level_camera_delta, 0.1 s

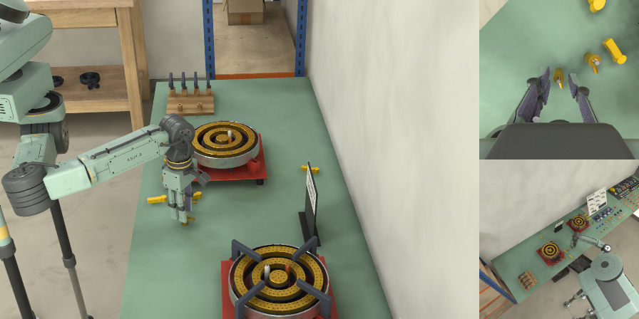R -162 957 1195, 0 100 0, 49 0 87, 34. Base. Camera 1005, -1 56 83, 100 1 0

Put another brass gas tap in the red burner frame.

R500516500 B500500500
